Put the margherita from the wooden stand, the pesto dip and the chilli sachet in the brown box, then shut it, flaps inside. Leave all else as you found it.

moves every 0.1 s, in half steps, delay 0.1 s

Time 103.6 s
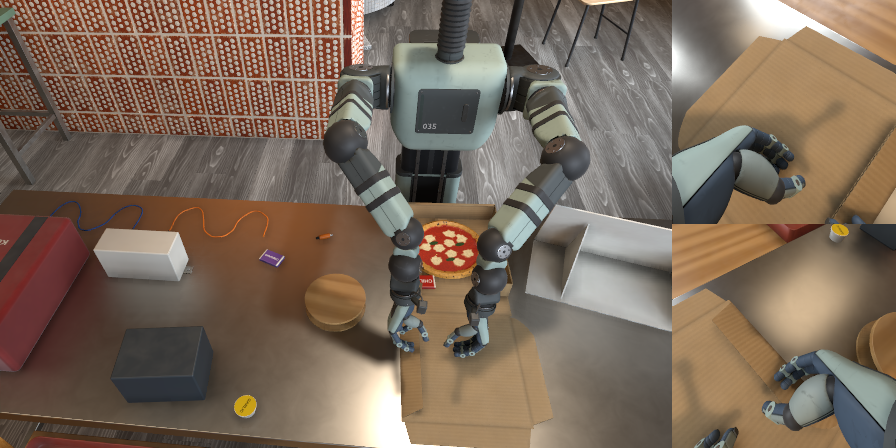C544 R535743402562574475422562489027t513521604i520561606m505561605r492534556e497647460 L556746398430571492429433521020t513477604i518444605m503445605r489444602e607655449

R478496505501504518500i500498499m501504501 L523492521502498500500
R486500505503506520500m501500501 L544474528506496498500r499494501
R492500506503506522500m500492499 L565462527506496498500m499489501r499498501
R495502510501506522500m500491498 L581462518506496498500m500502499r500505499
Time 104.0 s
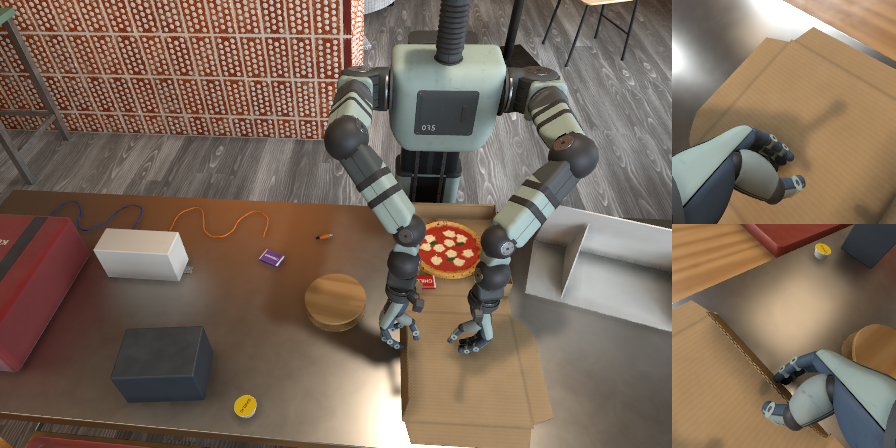C544 R529742402553581474416553493029t513521604i520558605m506568607r492534556e500644460 L560744401431572493428433519026t513477604i518444605m503433608r489437603e612651449

R494504508501506524500m500492498 L597476509506498496500m501511497r501506499
R492506506501506522500m500496499 L602490499506500496500m501513497r501505499
R492506504501506522500 L604496493506500496500
R492506504501506522500 L604498493506500494500
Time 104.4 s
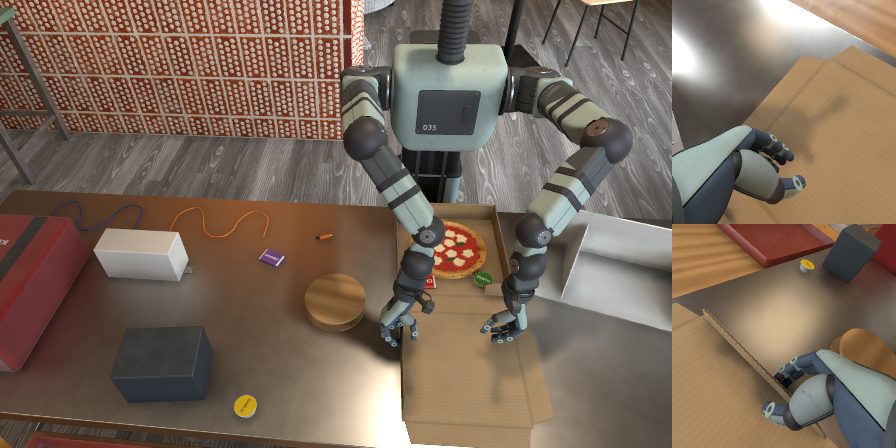C544 R528743403538588473408539497025t513521604i520558605m506559606r492534556e509646459 L579739403433574494426434515022t513477604i518444605m503440606r489442602e626645451

R492506504501506522500 L602496493506500494500m500502500r500501500e545502512
R492506506501506520500 L592496495506500496500
R494504506501504514500 L572496496504500496500
R496500504501502510500 L548498497
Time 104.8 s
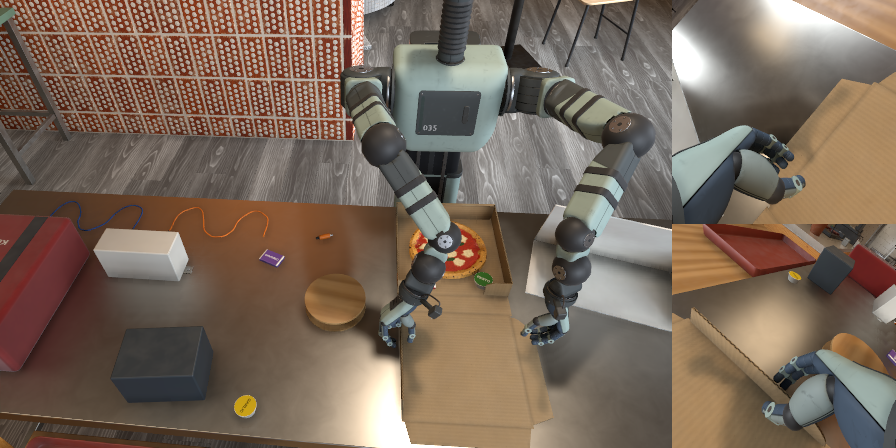C544 R526745404523594473403524501025t513521604i520558605m506558605r492534556e518649460 L600739400436576498424436513020t513477604i518444605m503444605r489444602e636644454

L518498501
hold
L498498502
hold
